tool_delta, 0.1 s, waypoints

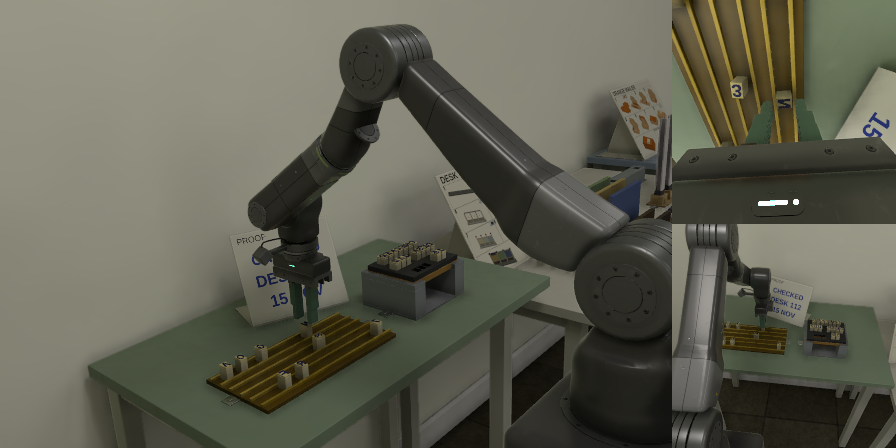R -93 554 1204, 0 100 0, -74 0 67, 27. Base. Camera 609, -2 30 95, 100 6 0

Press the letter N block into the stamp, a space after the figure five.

R500500504
